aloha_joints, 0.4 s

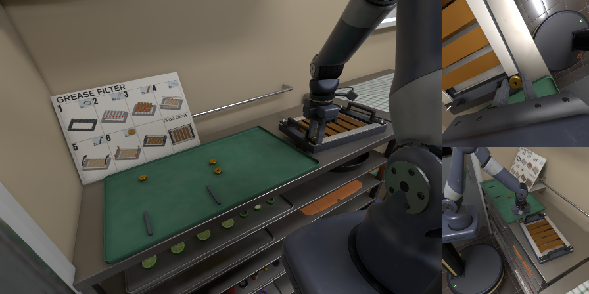R joints 11 35 99 0 46 78, 460 -77 55, 0 0 -100, -100 -2 0, 29. Torso joints 532. Base. Camera -83 298 417, 85 -9 -52, -17 -98 -10
[0.190, 0.614, 1.720, -0.004, 0.808, 1.368, 0.26, 0.532, 0.000, 0.000, 0.000]

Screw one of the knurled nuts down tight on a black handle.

[0.191, 0.615, 1.715, -0.004, 0.814, 0.471, 0.26, 0.532, 0.000, 0.000, 0.000]
